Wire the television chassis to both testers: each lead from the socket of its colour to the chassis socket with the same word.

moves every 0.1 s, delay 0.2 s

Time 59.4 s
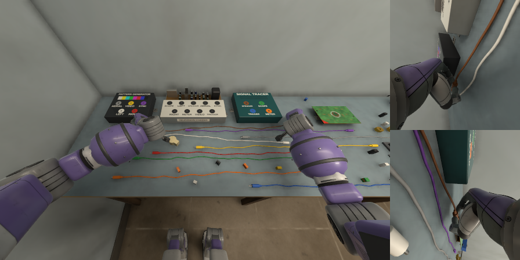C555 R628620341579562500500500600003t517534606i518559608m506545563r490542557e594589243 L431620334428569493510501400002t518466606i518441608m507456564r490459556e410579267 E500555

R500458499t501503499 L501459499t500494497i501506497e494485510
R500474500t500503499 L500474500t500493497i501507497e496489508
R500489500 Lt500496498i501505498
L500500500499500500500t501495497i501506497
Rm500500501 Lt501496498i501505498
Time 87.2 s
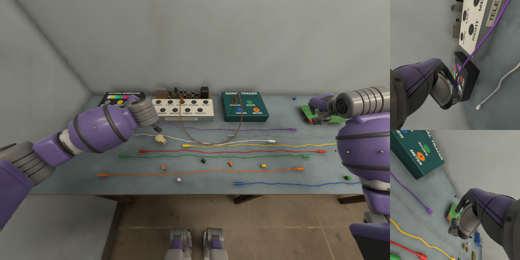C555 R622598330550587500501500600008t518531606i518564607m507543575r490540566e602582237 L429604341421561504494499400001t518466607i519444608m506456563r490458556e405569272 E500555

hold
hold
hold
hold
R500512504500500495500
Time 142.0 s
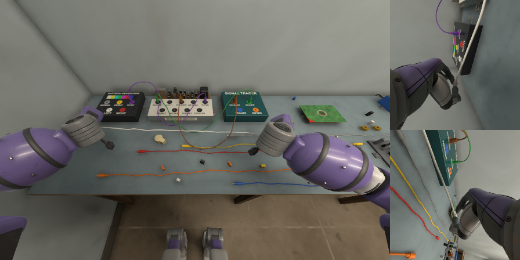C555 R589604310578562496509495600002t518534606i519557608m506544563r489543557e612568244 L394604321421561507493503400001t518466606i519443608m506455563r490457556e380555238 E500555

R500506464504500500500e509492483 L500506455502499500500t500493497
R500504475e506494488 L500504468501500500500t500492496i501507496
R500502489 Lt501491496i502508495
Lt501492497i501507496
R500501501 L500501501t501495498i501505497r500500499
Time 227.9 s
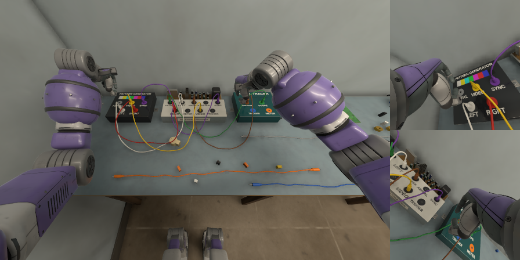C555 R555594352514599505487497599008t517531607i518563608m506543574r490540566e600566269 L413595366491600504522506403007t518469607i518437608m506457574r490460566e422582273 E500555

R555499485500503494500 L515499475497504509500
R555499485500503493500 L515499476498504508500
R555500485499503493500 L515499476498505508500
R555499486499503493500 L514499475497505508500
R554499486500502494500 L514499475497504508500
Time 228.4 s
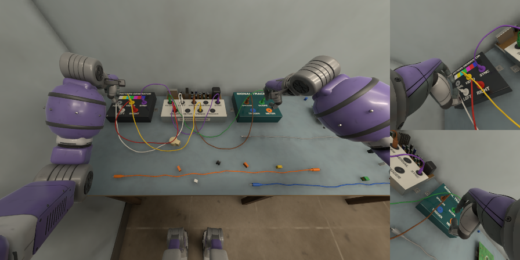C555 R583593344526596504492498600008t517531607i518563608m506543574r490540566e614557254 L420594353477597502514505401007t518469607i518437608m506457574r490460566e420587266 E500555

R556499485500503493500 L515499475497504508500
R555500485500503493500 L515499475498505508500
R555499485500503493500 L514500475498505508500
R554499485500503494500 L512500477497504508500
R555499485500503494500 L511500481497503507500
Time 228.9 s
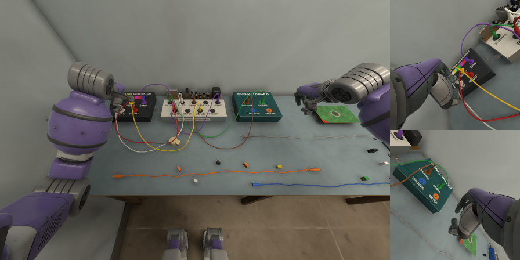C555 R614593335539592502497500600008t517531607i518563608m506543574r490540566e623545240 L428593339461592501504503400007t518469607i518437608m506457574r490460566e419590259 E500555

R550499487500502494500 L510500484498503505500
R538499490500502495500 L507500489499502503500
R526499493 L505499492499502502500
R511500497500501498500
R504500500500500499500
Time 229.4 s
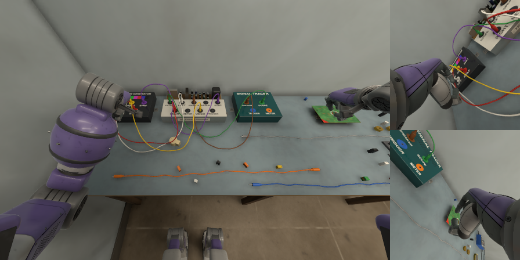C555 R636592329546589500501500600008t517531607i518563608m506543574r490540566e626534232 L431592332454589501499501400007t518469607i518437608m506457574r490460566e418591257 E500555

hold
hold
R499500500
B500497500
B500494500
B500491500
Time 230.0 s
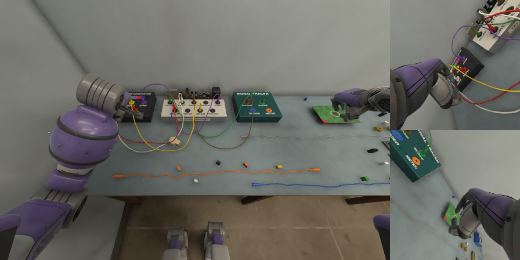C555 R638592329547588500501500600008t517531607i518563608m506543574r490540566e626533232 L432592331454589501498500400007t518469607i518437608m506457574r490460566e418591257 E500555

L501500500 B500489500
B500485500
B500482500
B500479500
B500477500
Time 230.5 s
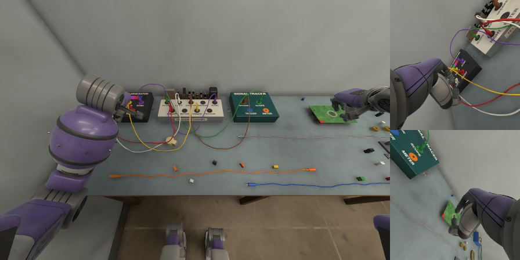C555 R638592329547588500501500600008t517531607i518563608m506543574r490540566e628533232 L432592331454589501498500400007t518469607i518437608m506457574r490460566e419591257 E500555

B500474501
B500472501
B500469500
B500468500
B500465500
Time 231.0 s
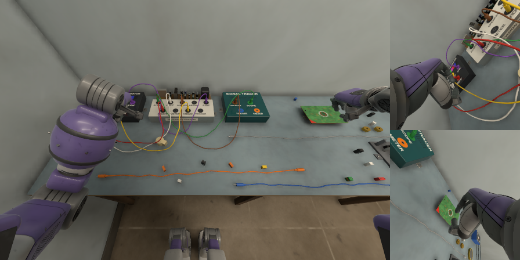C555 R638592329547588500501500600008t517531607i518563608m506543574r490540566e628533232 L432592331454589501498500400007t518469607i518437608m506457574r490460566e419591257 E500555

B500464500
B499462500
B499461501
B500460501
B500459500
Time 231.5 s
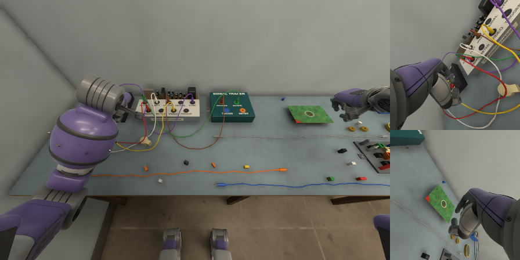C555 R638592329547588500501500600008t517531607i518563608m506543574r490540566e628533232 L432592331454589501498500400007t518469607i518437608m506457574r490460566e420591256 E500555

B500458500
B500458500
B500458500
B500459500
B500458501
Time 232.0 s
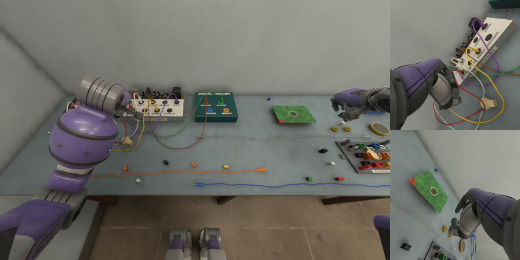C555 R638592329547588500501500600008t517531607i518563608m506543574r490540566e626533232 L432592331453589501499500400007t518469607i518437608m506457574r490460566e418591257 E500555

B500459501
B500459500
B500461500
B500462500
B500463501
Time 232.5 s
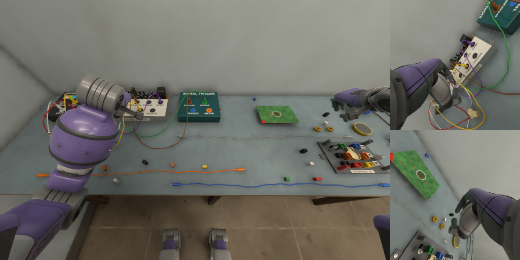C555 R638592329547588500501500600008t517531607i518563608m506543574r490540566e628533232 L432592331453589501499500400007t518469607i518437608m506457574r490460566e419591256 E500555

B499466500
B499467500
B500470500
B500472501
B500474500
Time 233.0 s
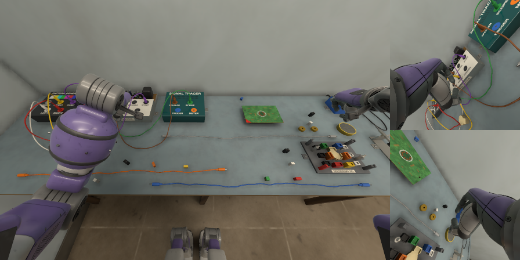C555 R638592329547588500501500600008t517531607i518563608m506543574r490540566e627533232 L432592331454589501499500400007t518469607i518437608m506457574r490460566e419591257 E500555

B500476500
B500480500
B500482500
B500485500
B500488500
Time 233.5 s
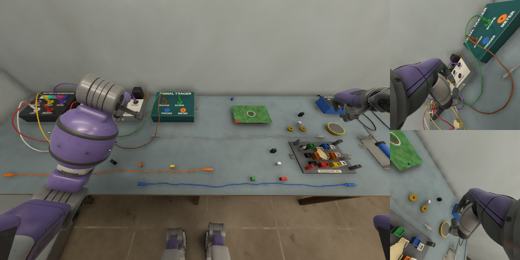C555 R638592329547588500501500600008t517531607i518563608m506543574r490540566e626533232 L432592331454589501499500400007t518469607i518437608m506457574r490460566e418591256 E500555

B500492500
B500494500
hold
hold
hold
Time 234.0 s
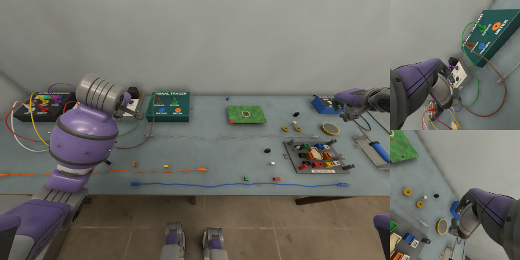C555 R638592329547588500501500600008t517531607i518563608m506543574r490540566e626533232 L432592331454589501499500400007t518469607i518437608m506457574r490460566e418591256 E500555

hold
hold
hold
L514502499500501503500
L529505498501503507500
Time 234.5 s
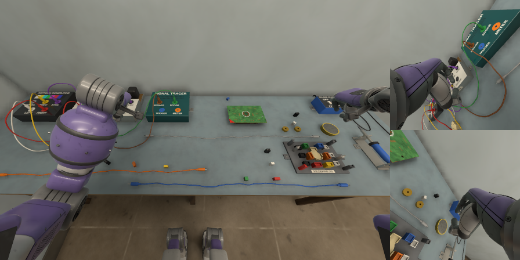C555 R638592329547588500501500600008t517531607i518563608m506543574r490540566e626533232 L432592331454589501498500400007t518469607i518437608m506457574r490460566e418591256 E500555

L545508497501504511500
L551510496501504513500
L552518496501505514500
L546527498501506514500
L530539500501506514500
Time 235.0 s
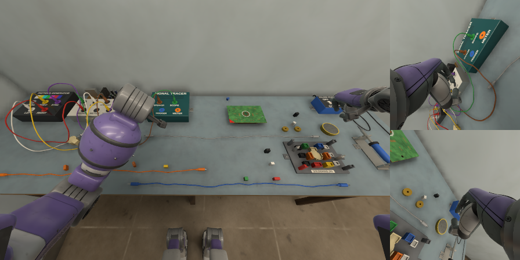C555 R638592329547588500501500600008t517531607i518563608m506543574r490540566e626533232 L449596330440580505493501400007t518469607i518437608m506457574r490460566e429593261 E500555

L513546502501505512500
L501550502501504510500e496505487
L496547503501503507500e494503489
L495540502500502504500e495503491
L494529501
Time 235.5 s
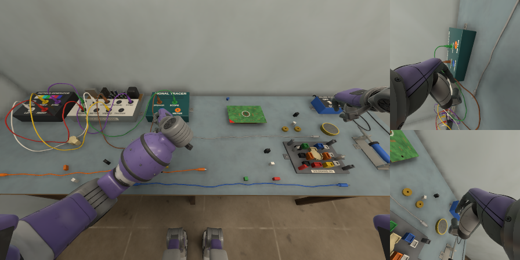C555 R638592329547588500501500600008t517531607i518563608m506543574r490540566e626533232 L459616330425565512485500401007t518469607i518437608m506457574r490460566e432596257 E500555

L496516500
hold
L500500500
hold
L499501500
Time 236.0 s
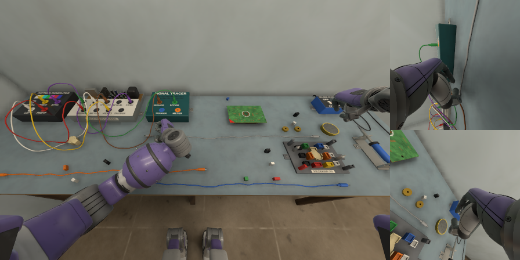C555 R638592329547588500501500600008t517531607i518563608m506543574r490540566e626533232 L457626331423563513484500401007t518469607i518437608m506457574r490460566e431597254 E500555

L491507500
L483513500
L480511501
L481505501
L483501501
L484501500
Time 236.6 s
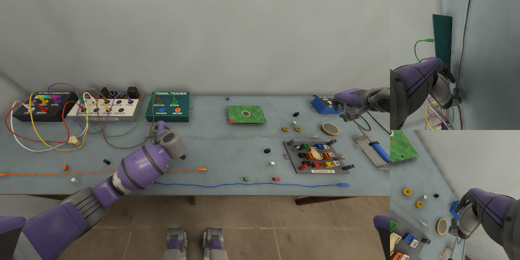C555 R638592329547588500501500600008t517531607i518563608m506543574r490540566e626533232 L450630331424563513484500401007t518469607i518437608m506457574r490460566e426596252 E500555

L488502500
L494503500
L498503500500500501500
Lt500501500
hold
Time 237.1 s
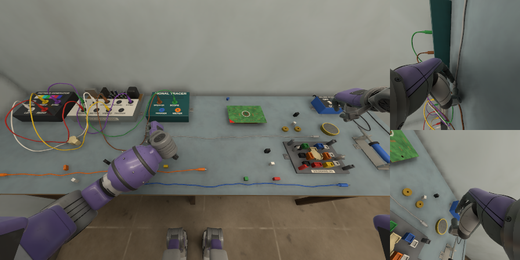C555 R638592329547588500501500600008t517531607i518563608m506543574r490540566e626533232 L445631331424563513484500401007t517469606i518437608m506457574r490460566e423595251 E500555

hold
Lt500496501i500504501
hold
Li501505500
Lt501497500i501505500
Li501505500
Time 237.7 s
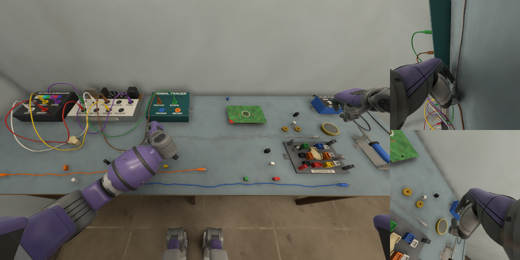C555 R638592329547588500501500600008t517531607i518563608m506543574r490540566e626533232 L445630332423563513484500401002t517466607i518439608m506457574r490460566e423595251 E500555

Lt501503500i500501500
Lt501498498i501504498
Lt501494496i501508496m500500497r500500497
Lt501491495i502510495
Lm500500497
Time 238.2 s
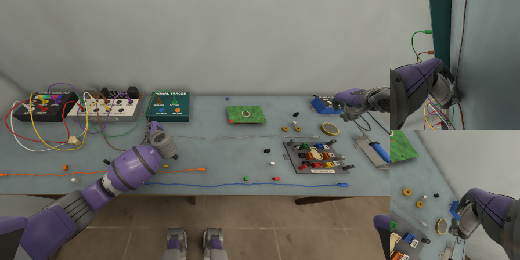C555 R638592329547588500501500600008t517531607i518563608m506543574r490540566e626533232 L445631332423563513484500401001t517465606i518442607m506457572r490460564e423595251 E500555

Lm500500497r500500497
Lm500500497
L501503498t501492496m500500497r500500497
Lm500500497r500500497
L501501498
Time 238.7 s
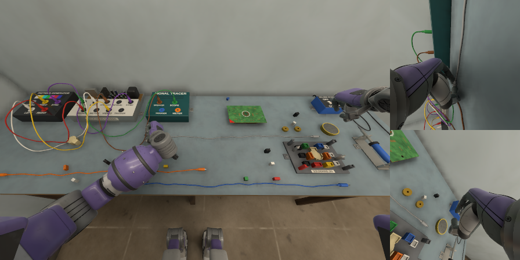C555 R638592329547588500501500600008t517531607i518563608m506543574r490540566e626533232 L445630331423563513484500401000t517465606i519442607m506457568r490460560e423595251 E500555

L503498499t501491496m500500497r500499497
L508495499
L516494500t501492496i501508496m500499497
L522493499t501495498i500506498r500499499e513501508
L523490500t501496498i500505498r499498499
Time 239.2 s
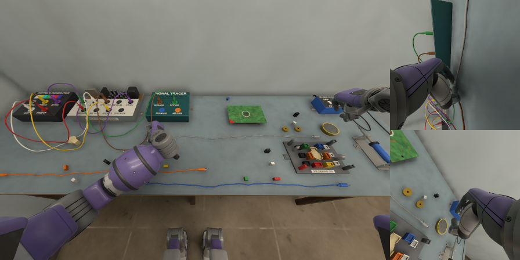C555 R638592329547588500501500600008t517531607i518563608m506543574r490540566e626533232 L449629331423563513483500401001t517465606i519443608m506456564r490459557e425596251 E500555

L519481500502500500500m500499500
L512471499503500500500
L504460499505500500500r500500501
L498452500506500500500
L492452500506500500500
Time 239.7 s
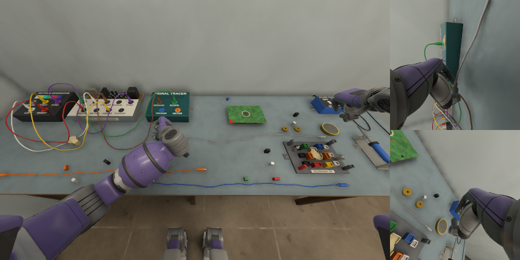C555 R638592329547588500501500600008t517531607i518563608m506543574r490540566e626533232 L456615331423562516483505402001t518465606i518443608m506455563r489457556e429596255 E500555

L487456500506500500500t500494497i501506497e486491509
L486468500t500495498i501505498r500500499
L492485500502500500500t500496498i501504498
L498496500
hold
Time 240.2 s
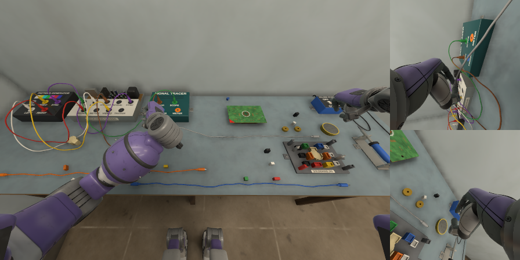C555 R638592329547588500501500600008t517531607i518563608m506543574r490540566e626533232 L451599331424561521483512402001t517465606i519443608m506455563r490457556e424593258 E500555

Lr500500501
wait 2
B500502500
B500505500
B500509500
B500512500
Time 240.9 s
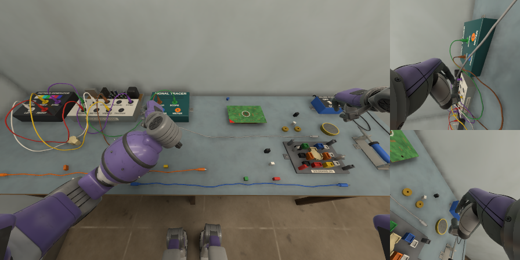C555 R638592329547588500501500600008t517531607i518563608m506543574r490540566e625533232 L451599331424561521483512402002t517465606i519443608m506455563r490457557e423593258 E500555

B500515500
B500517500
B500521500
B500523500
B500526500
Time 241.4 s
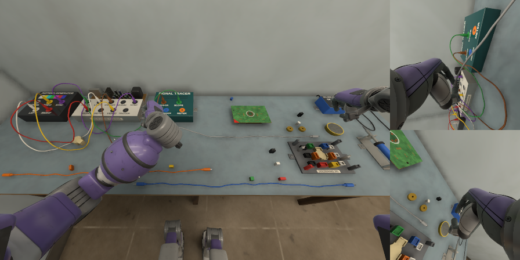C555 R638592329547588500501500600008t517531607i518563608m506543574r490540566e625533232 L451599331424561521483512402002t517465606i519443608m506455563r490457557e423593258 E500555

B500528499
B500531499
B500533500
B500534500
B500536500
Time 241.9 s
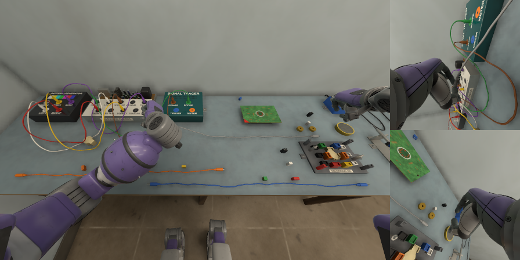C555 R638592329547588500501500600008t517531607i518563608m506543574r490540566e626533232 L451599331424561521483512402002t517465606i519443608m506455563r490457557e424593258 E500555

B500538499
B500539500
B500540500
B500542500
B501542499
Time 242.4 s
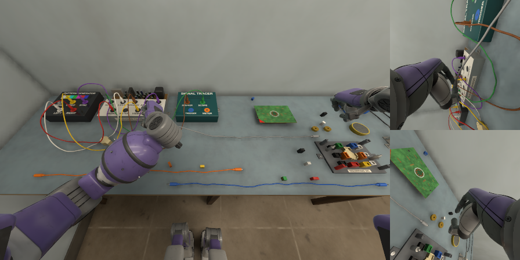C555 R638592329547588500501500600008t517531607i518563608m506543574r490540566e624533232 L451599331424561521483512402002t517465606i519443608m506455563r490457557e422593258 E500555

B501541499
B500541500
B500542500
B500542500
B500541499
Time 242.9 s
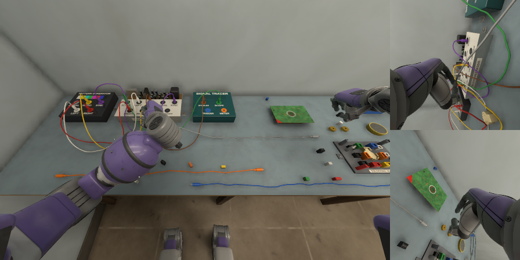C555 R638592329547588500501500600008t517531607i518563608m506543574r490540566e624533232 L451599331424561521483512402002t517465606i519443608m506455563r490457557e422593258 E500555

B500540500
B500540500
B500538500
B500536499
B500535499
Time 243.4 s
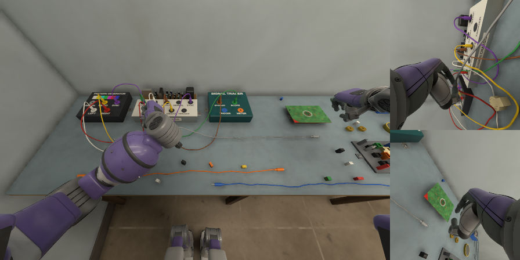C555 R638592329547588500501500600008t517531607i518563608m506543574r490540566e624533232 L451599331424561521483512402002t517465606i519443608m506455563r490457557e422593258 E500555

B500533500
B500531500
B500528500
B500525500
B500523500
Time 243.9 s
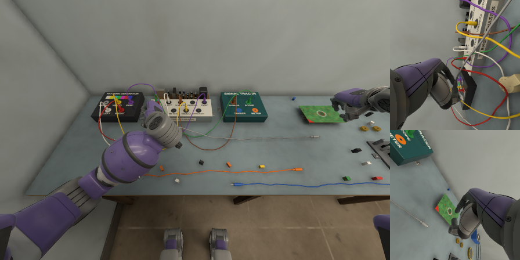C555 R638592329547588500501500600008t517531607i518563608m506543574r490540566e626533232 L451599331424561521483512402002t517465606i519443608m506455563r490457557e424593258 E500555

B500520500
B500517500
B500515500
Lt501495498 B500512500
B500509500
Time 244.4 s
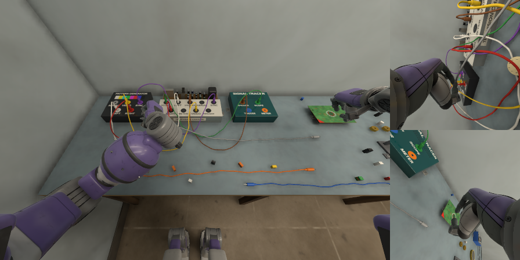C555 R638592329547588500501500600008t517531607i518563608m506543574r490540566e626533232 L451599331424561521483512402002t517465606i519443608m506455563r490457557e424593258 E500555

B500505500
hold
hold
hold
hold
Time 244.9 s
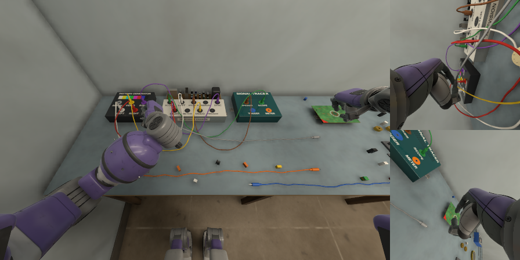C555 R638592329547588500501500600008t517531607i518563608m506543574r490540566e626533232 L451599331424561521483512402001t517465606i519443608m506455563r490457557e424593258 E500555

hold
R501511499500499496500
R503523499500499492500
R504534498500498489500
R506536498501498487500
